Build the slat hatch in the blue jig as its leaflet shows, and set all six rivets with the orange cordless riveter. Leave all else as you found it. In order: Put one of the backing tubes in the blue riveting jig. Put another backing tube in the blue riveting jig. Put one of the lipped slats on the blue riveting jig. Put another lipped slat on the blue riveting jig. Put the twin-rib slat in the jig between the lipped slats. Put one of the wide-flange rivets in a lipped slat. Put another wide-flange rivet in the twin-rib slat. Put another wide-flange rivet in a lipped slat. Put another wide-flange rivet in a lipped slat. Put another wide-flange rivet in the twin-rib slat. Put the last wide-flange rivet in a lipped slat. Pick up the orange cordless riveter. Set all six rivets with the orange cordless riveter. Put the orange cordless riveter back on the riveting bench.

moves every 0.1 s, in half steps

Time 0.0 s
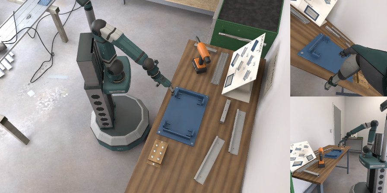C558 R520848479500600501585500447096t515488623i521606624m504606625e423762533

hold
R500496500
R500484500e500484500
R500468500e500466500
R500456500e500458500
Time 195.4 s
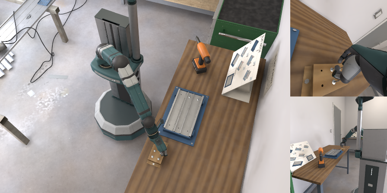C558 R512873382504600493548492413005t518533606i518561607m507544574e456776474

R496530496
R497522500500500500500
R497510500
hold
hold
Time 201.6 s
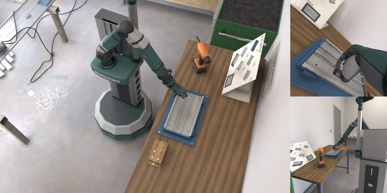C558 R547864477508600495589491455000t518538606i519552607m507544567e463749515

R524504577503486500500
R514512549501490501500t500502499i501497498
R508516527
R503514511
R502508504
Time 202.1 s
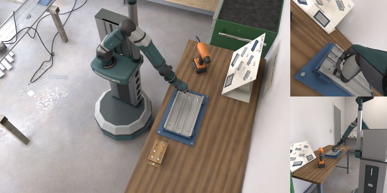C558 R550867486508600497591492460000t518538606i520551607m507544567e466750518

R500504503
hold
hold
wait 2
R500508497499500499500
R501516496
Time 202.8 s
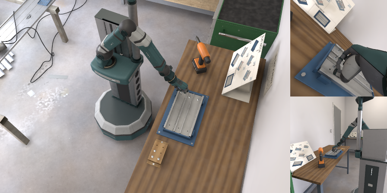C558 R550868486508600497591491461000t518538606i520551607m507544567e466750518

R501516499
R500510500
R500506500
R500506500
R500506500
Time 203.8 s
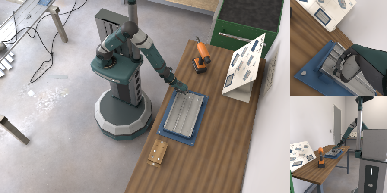C558 R550872486508600496591491461000t518538606i520551607m507544567e469752517

R500506500
hold
hold
hold
hold
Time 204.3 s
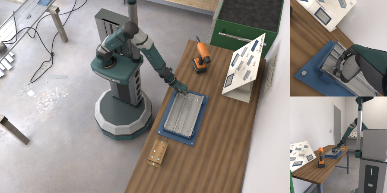C558 R550873486508600496591491461000t518538606i520551607m507544567e469753516

R499502499
R497506500
R499508501
R500506500
R500504500
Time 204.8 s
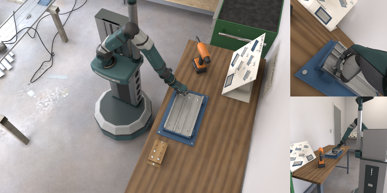C558 R550874486508600496591491461000t518538606i520551607m507544567e470753516

hold
R500502500
hold
hold
Ri500498499
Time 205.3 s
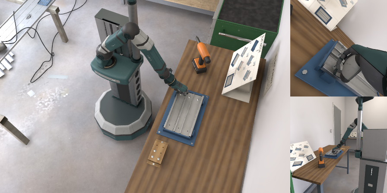C558 R550875486508600496591491461000t518538606i520551607m507544567e470754516

Rt500501500i500499500
Rt500499500i500501500
Rt500496500i500503500
Rt500494501i500505500
Rt500493500i499509500m500500503
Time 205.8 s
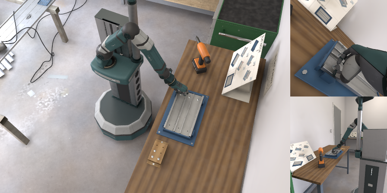C558 R550875486508600496591491461001t518534607i520555607m507544567e470754516

Rt500498500i499507500m500500505
Rm499500506
R499496499i499501500m499500505
R497476494
R492460482500504500500
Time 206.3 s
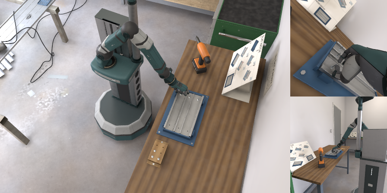C558 R550871484508600496591491460005t518533606i518561607m506544574e469753516

R480468448500512500500
R468488417500518500500
R460498405500520500500
R455500402500522500500
R452500402500522500500
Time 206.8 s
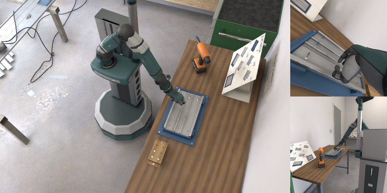C558 R540869462508600495583491444005t518533606i518561607m506544574e464751510

R452500402499520501500
R450500401499520501500
R450500401500520500500
R450500401500520500500
R452498400499520499500
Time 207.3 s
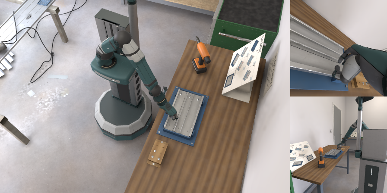C558 R528869436506600494570491430005t518533606i518561607m506544574e460754500

R450498401497518500500
R449500402499518501500
R450500404500518500500
R452500402499518499500
R452500402497516500500
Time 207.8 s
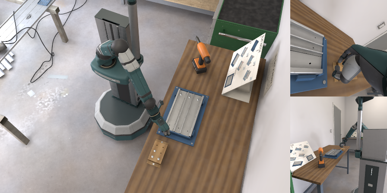C558 R516869410505600493557491419005t518533606i518561607m506544574e456759489

R452498402499516501500
R448498404500516500500
R446502411500516500500
R454518429499512499500
R466534449497508500500
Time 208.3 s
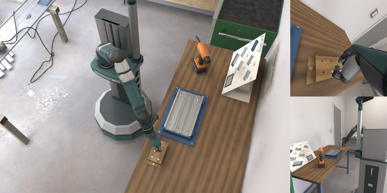C558 R504871387504600492546491412005t518533606i518561607m506544574e452767478

R479538472
R491534492
R497524500
R499516501
R500508500
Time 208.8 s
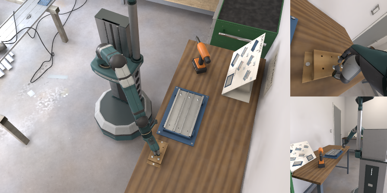C558 R502878385504600492545491411005t518533606i518561607m506544574e453772474

hold
hold
R499498501t500505500i500495500
R499498504503502500500
hold
R500500500500500500500i501495500
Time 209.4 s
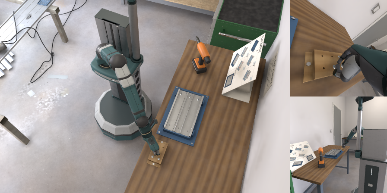C558 R502878385504600493545492411000t518537606i518557608m506544574e453772474

Ri501495500
Rt500501500
Rt500502500i500496500
Rt500499500i500499500
R500496500t500502498i500498498m500500498
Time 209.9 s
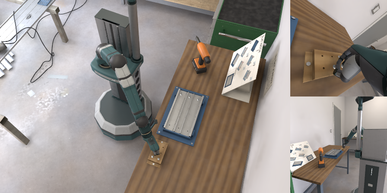C558 R502878385504600493545492411000t518537607i519553608m506544574e453772474

R500482500m500500497
R499466501t500504498i500497498
R500448503m500500497
R509438505500498500500m500500497
R542450520500492500500t501502499m500500497
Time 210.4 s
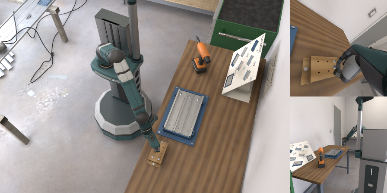C558 R504866386504600492546491412000t517539606i519552607m506544569e451767478

R573472536500486500500m500500497
R589488548500484500500
R592496554500482500500
R595500557500482500500
R598500556501482499500
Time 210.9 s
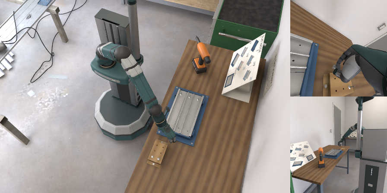C558 R528864400505600493560491420000t518538606i519552607m506544567e459766483

R598500556501484499500
R595500557500482500500
R591500555500482500500
R585500555500484500500
R561508543501490499500
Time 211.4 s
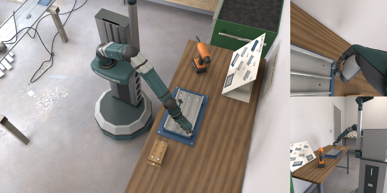C558 R552864414506600494571492430000t518538606i519552607m506544567e470770488

R536514526501494499500
R516516512
R506512505
R500506503
hold
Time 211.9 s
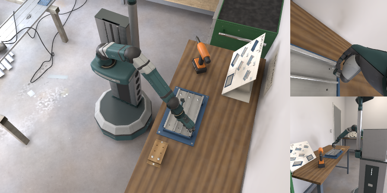C558 R555868417506600495572492431000t518538606i519552607m506544567e473773488

hold
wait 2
R500508500499500499500
R503518500499498499500
R503518500
R500512500
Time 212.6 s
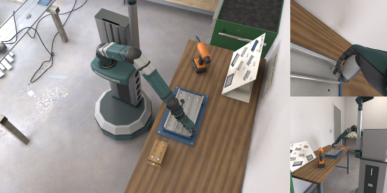C558 R555870416506600494573491432000t518538606i519552607m506544567e473774488

R499508501
R499506501
R500506500
hold
R499502499
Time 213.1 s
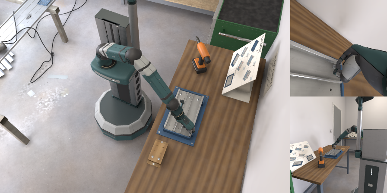C558 R555872417506600494573491432000t518538606i519552607m506544567e474775488

hold
R500500500500500500500
hold
hold
R500502500
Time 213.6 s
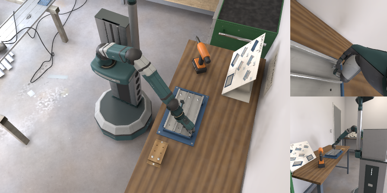C558 R555872416506600494573491432000t518538606i519552607m506544567e474775488

R500506500
R500508500
R500508500
R497506500
R497504500
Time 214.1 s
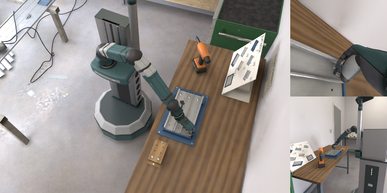C558 R555874416506600494573491432000t518538606i519552607m506544567e474776487

R500502500
hold
hold
hold
Rt500501500i500499500
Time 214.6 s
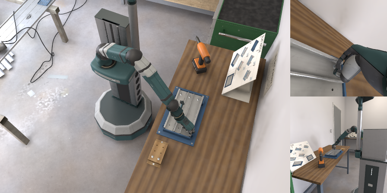C558 R555875416506600494573491432000t518538606i519552607m506544567e474777487

Rt500499500i500499500
Rt500498500i500502500
Rt500496500i499504500
Rt500494500i499509499m500500502
Rt500495501i499508500m500501503
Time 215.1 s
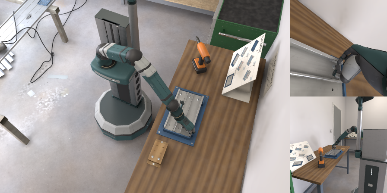C558 R555875416506600494573491432002t518533606i518558607m506544568e474777487

Rt500498500m500501504
Rm500501503
R497488497t500501500m500500502
R491466492500502500500m500500502
R474462475500506500500m500500502
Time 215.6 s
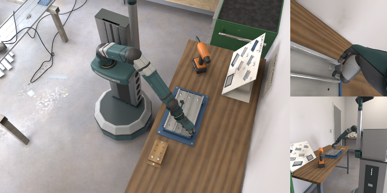C558 R554870415506600494572491431005t518533606i518562608m506544572e473775487

R449478449500512500500
R433494431500514500500m500500502
R424500426500516500500
R421500429500516500500m500499501
R420500427500516500500m500499501
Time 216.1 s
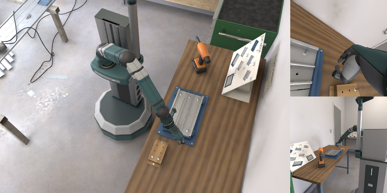C558 R535868397505600493561491421005t518533606i518562608m506544574e466774481

R421500426500516500500
R421500426500516500500
R420498427500516500500
R419498429500516500500
R427510437500514500500
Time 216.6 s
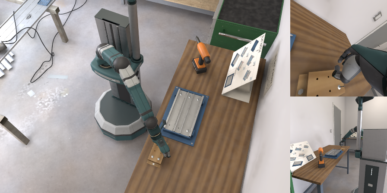C558 R514869377504600493548492413005t518533606i518562608m506543574e457777473

R443526452497510500500
R462536470497506500500
R481538488
R493532496
R497520500500500500500
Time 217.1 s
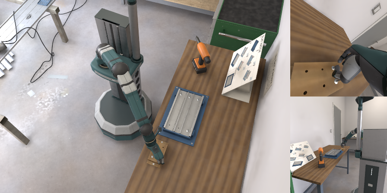C558 R508878372504600492545491411005t518533606i518562608m506543574e455783468

R499510501
hold
R500500500
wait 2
Rt500504500i500495500
hold
Rt500504500
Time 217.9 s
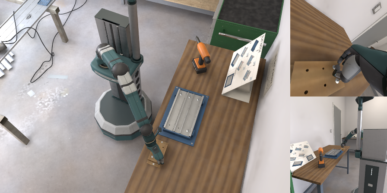C558 R508878372504600492545491411000t518536606i518558608m506543574e455784468

Ri501495500
Ri501495500
Rt500496500i501495500
Rt500498499i500499499
Rt500502498i500498498m500500498
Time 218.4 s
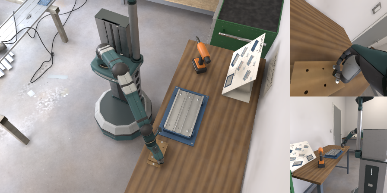C558 R508878372504600492545491411000t518535606i519553608m506543574e455784468

Rt500504499m500500497
Rt500503501i500498501m500501500
Rt500499501i500501501m500500501
Rt500501499i500499499m500500499
Rm500500497
R500492500t500503499i500497499
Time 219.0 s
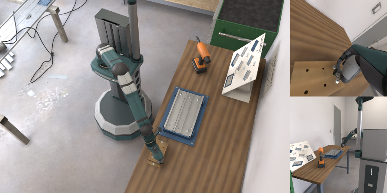C558 R508878372504600492545491411000t518537605i519552607m506544572e455784468

R500474500m500500497
R500456500m500500497
R501440501m500500497
R515442519503498500500m500500497
R538460550503492500500
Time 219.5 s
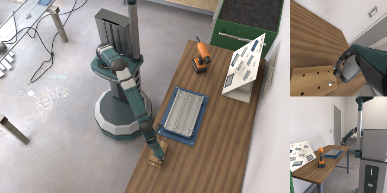C558 R509867373504600492545491411000t517538606i519552608m507544567e454777472

R555480573500488500500
R559492586500484500500
R559500589500484500500
R561502590500484500500
R561500593501484501500
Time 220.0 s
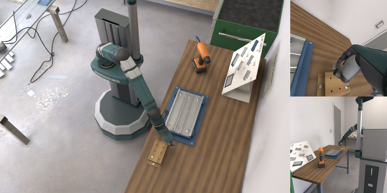C558 R523864393505600492556491418000t517538606i519552608m507544566e459767482

R559498592501484501500
R559500589500484500500
R558500587501484499500
R546504574503488500500
R528512549501492501500
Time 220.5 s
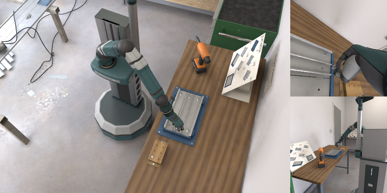C558 R539864419506600494568491428000t517538606i519552608m507544566e464762492

R515516525500494500500
R507514513
R503508506
R501504501
R500502500
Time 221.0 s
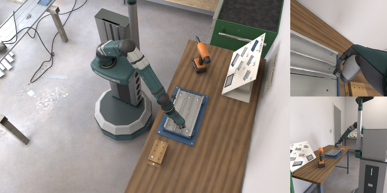C558 R541867422506600494570491429000t517538606i519552608m507544566e466763492

hold
hold
hold
R501508499
R504518498
R504518498
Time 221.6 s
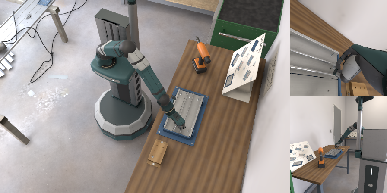C558 R541869422506600494570492429000t517538606i519552608m507544566e466764491

R503510500
R500506500
R500506500
R500506500
R499504501
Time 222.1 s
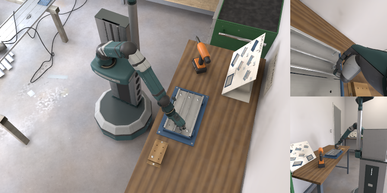C558 R542872422506600494570492429000t517538606i519552608m507544566e467766491

R497502500
hold
R500500500
hold
hold
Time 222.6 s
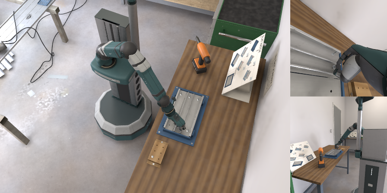C558 R541872422506600494570491429000t517538606i519552608m507544566e467766491

hold
R500504500
R500508500
R499508499
R499508499
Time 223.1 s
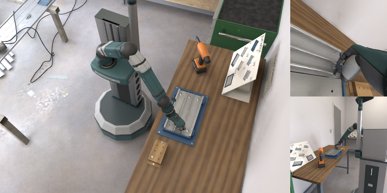C558 R541874422506600494570491429000t517538606i519552608m507544566e468767490

R499506501
R499506501
hold
hold
hold
Rt500501500
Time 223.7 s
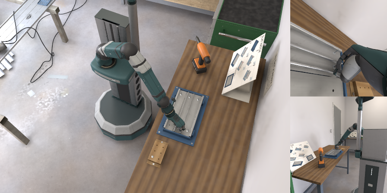C558 R541875422506600494570491429000t517538606i519552608m507544566e468767490

Rt500500499i500499500
Rt500498500i500502500
Rt500495501i499505500
Rt500493502i499510500m500500502
Rt500494501m500500505
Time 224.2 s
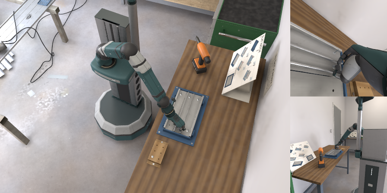C558 R541875422506600494570491429001t517534607i519556608m507544566e468767490

Rt500499500i499505500
Rm500500505
R497488497m500500502
R494466492500502500500m500500502
R478462474500506500500m500500502
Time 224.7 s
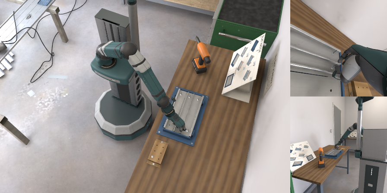C558 R541873421506600494570491429005t517532607i518561608m507543572e467765490

R455478446500512500500
R438494428500516500500
R431500424500518500500
R428500424500518500500
R428498424500516500500
